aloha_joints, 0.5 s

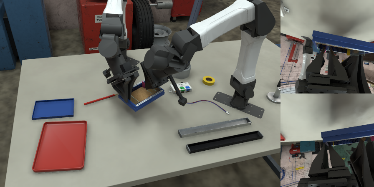R joints 31 13 103 30 61 -35, 396 -28 93, 17 66 -73, -97 26 1, 7. L joints 36 9 105 45 45 -58, 300 7 106, -21 -72 -66, 97 -25 -4, 17. Camera 960 353 664, -68 -39 -62, -54 84 5
[0.637, 0.157, 1.834, 0.781, 0.793, -1.014, 0.23, 0.544, 0.228, 1.799, 0.520, 1.073, -0.606, 0.09]

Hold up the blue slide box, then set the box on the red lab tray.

[0.636, 0.138, 1.790, 0.854, 0.791, -1.019, 0.22, 0.542, 0.227, 1.801, 0.511, 1.083, -0.584, 0.00]
